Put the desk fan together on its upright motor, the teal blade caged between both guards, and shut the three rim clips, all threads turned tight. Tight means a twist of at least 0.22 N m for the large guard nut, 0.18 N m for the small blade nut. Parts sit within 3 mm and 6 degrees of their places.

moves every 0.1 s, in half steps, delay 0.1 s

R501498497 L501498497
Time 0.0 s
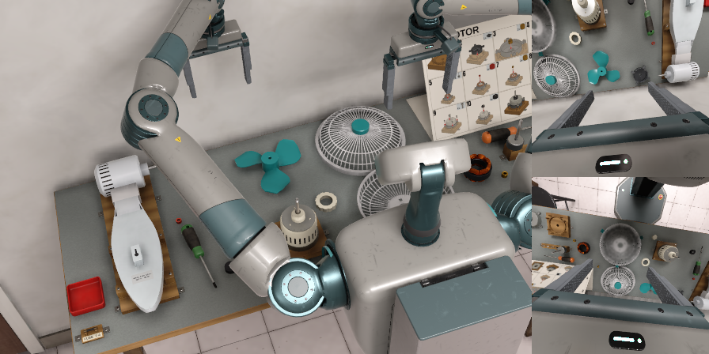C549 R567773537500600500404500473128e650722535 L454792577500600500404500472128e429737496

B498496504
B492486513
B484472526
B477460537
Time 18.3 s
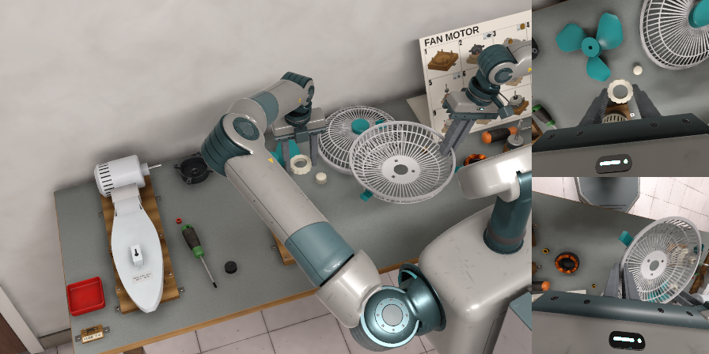C549 R586825542467594492409466476007e695758552 L499845557500600500597500526057e469746483

R371452461e362434537 L455452531500410500500e504506504
R371450461499498503500e362438528 L457452530501408502500
R371450461e360442519 L455452531501408502500
R371450461501498502500e362446511 L457452530501408502500e510504511
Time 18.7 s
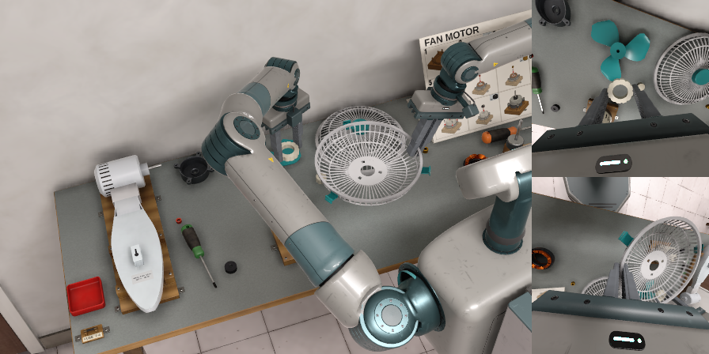C549 R565817536468594491409467475007e672746558 L492838562500600500571500571057e469745483

R374450462e363452503 L454452529501410502500e509510513
R374452462499496503500e367460497 L455452531500410500500e514510515
R377458463e371468493 L455452531500410500500e517512521
R382472465e377478492 L459454529500412500500e518518522
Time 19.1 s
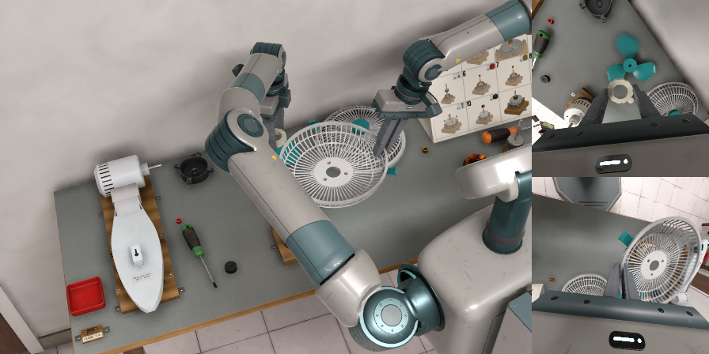C549 R544809530468594491409467474007e649736559 L484830568500600500526500597057e471745485

R400508469 L465460524501424502500
R418544474 L473470518501442502500
R444566481 L485480510501464502500
R464564487
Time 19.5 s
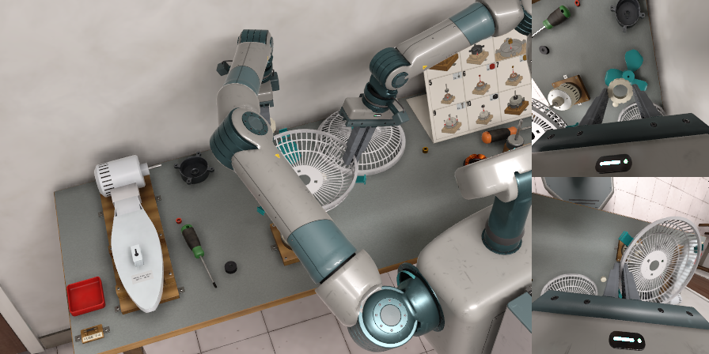C549 R527812526468594490410467473007e630734558 L478824572500600500484500599057e474746487

R483544493
hold
hold
L501498497
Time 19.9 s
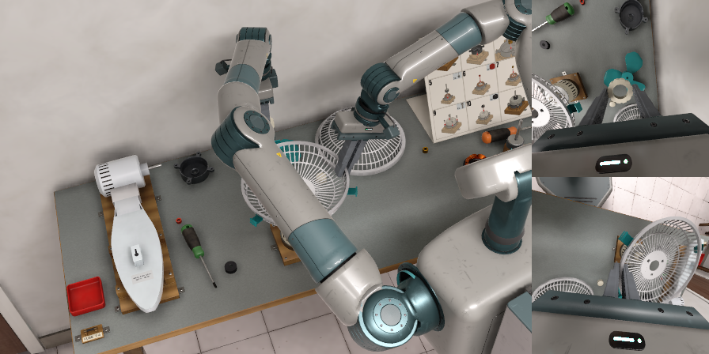C549 R524819525467594490410466473007e624737559 L478823573500600500479500598057e474746487

hold
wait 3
L504498498
hold
hold
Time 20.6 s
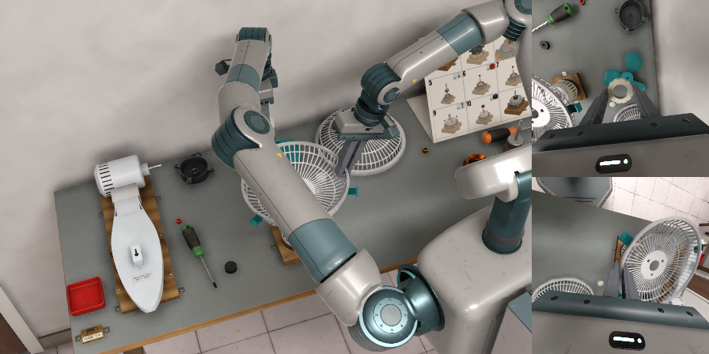C549 R524819525467594490410466473007e624738559 L478823573500600500480500598057e474746488

hold
R505512497
R507530496e496512504
R507552496
R504566498500500500500
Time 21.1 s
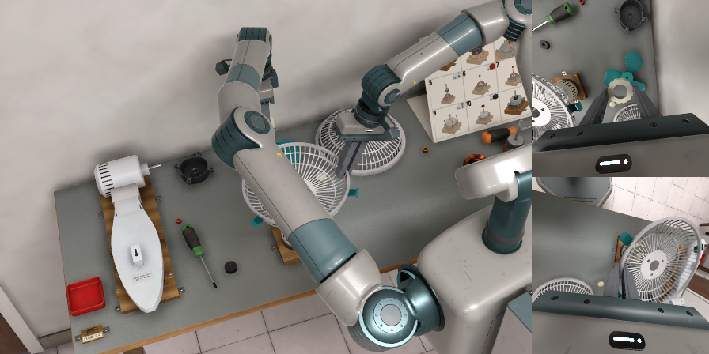C549 R524821525467594490410466473007e624738560 L478823573500600500480500598057e474746488

R504576498
R501576497
R501566497
R501552497e485530510
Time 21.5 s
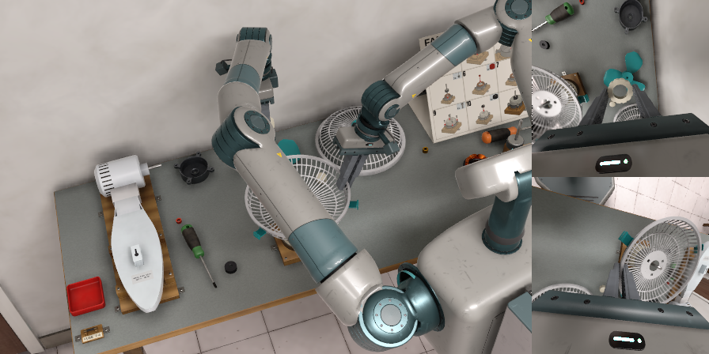C549 R525833525468594490410467473007e621743562 L478823573500600500480500598057e474746488

R501540497e487522506 L503496496
R501532497
R501524497
R501516497
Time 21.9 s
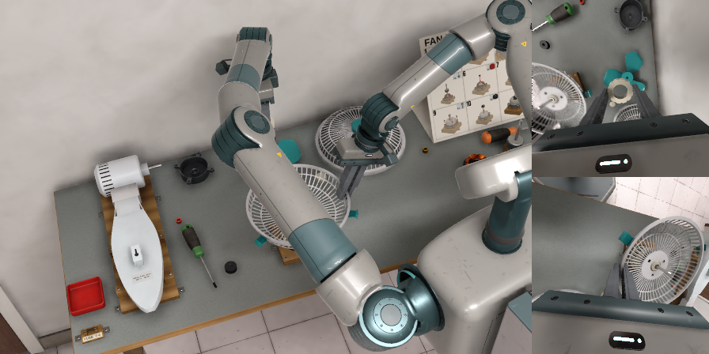C549 R525841525468594490410466473007e619747563 L478823573500600500480500598057e474746488

hold
R501502497
hold
hold
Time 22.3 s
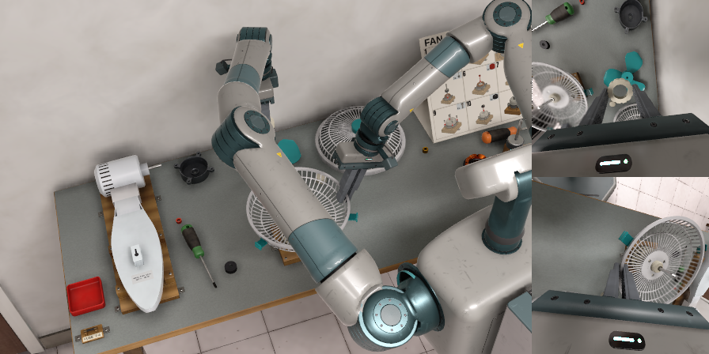C549 R525844524468594490410467473007e618748563 L478823573500600500480500598057e474746488

hold
R501498497500500500523
hold
hold
hold
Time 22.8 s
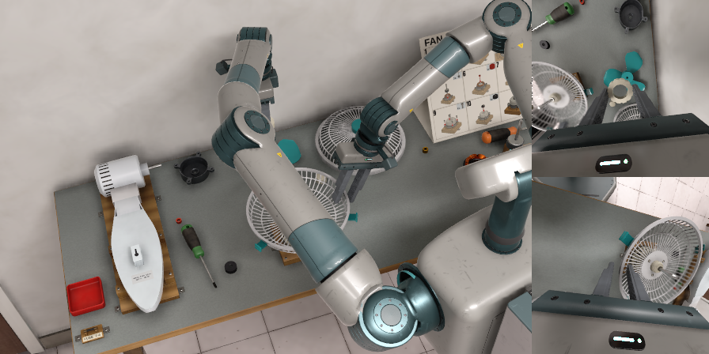C549 R525844524468594490410467473030e618748563 L478823573500600500480500598057e474746488

R502496499 L502498495
R507478501 L508498476
R518458504 L516498452
R539436512503500496500 L529496414
R562428521504500491500 L539496385
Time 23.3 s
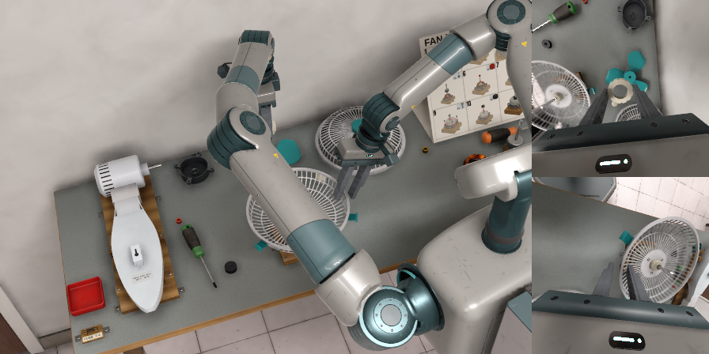C549 R526840525468594490410467473030e620747563 L479824569499600500480500598057e473744485

R588432532504500482500e571458489 L545496366
R605442541506500477540e572460488 L547496361499502498500
R615450548508500471540e572462487 L548498360e445474411
R621454549510500470536e569466486 L548498360e446482415
